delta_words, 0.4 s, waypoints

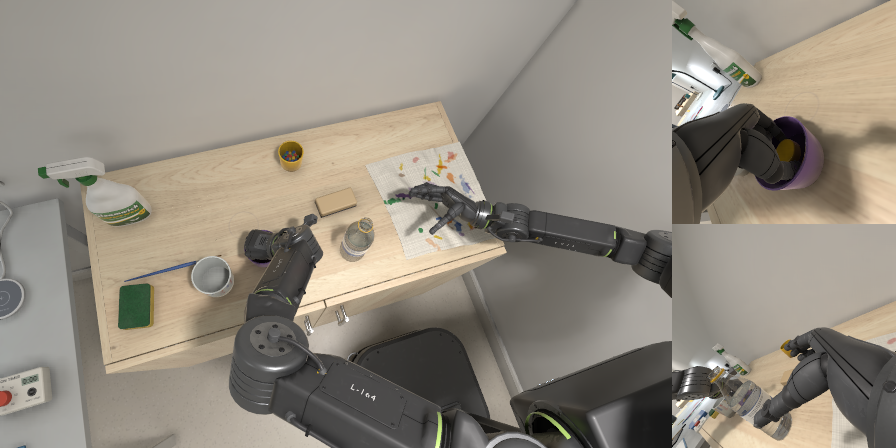R 277 796 308, -92 12 -37, -37 0 93, 81, tips 13 -10 103, 18 90 104, 3 89 105, -11 90 102, -23 86 87. L -79 923 248, 0 100 0, 94 0 -34, 17, tips 13 -19 104, 13 -57 105, 5 -38 52, -9 -36 47, -18 -35 43. Camera 956, 10 94 32, 99 -10 0

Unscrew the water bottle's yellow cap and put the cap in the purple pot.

R right 0t500500500i500501500m500500500r500500500l500502499 L right 0 open 4t500503500i499497500m500500500r500500500l500500500
